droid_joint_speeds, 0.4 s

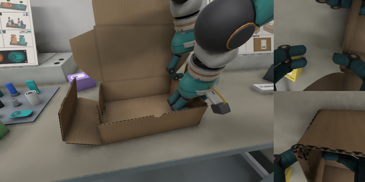R joints 108 42 -123 110 64 -53 -3, 463 -152 23, 34 -14 -93, -23 94 -23, 6, tips 0 -11 128, 12 13 128, -12 11 128. L joints 93 5 -73 46 85 -65 -20, 546 -172 90, 14 -32 -94, -20 92 -34, 40, tips 0 29 129, 12 -28 131, -12 -28 130. Torso joints 479. Base. Head 0 33. Camera 194 1 253, 84 0 -54, 0 -100 0

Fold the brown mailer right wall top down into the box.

[-0.10, 0.36, 0.03, 0.03, 0.05, 0.59, -0.20, 1.00, 0.000, 0.000, 0.000, 0.000, 0.000, 0.000, 0.000, 0.000, 0.000, 0.02, 0.01, -0.08, -0.01, 0.08, 0.04, 0.00, 0.60, 0.000, 0.000, 0.000, 0.000, 0.000, 0.000, 0.000, 0.000, 0.000, 0.003, 0.000, 0.000, 0.000, 0.00, 0.00]
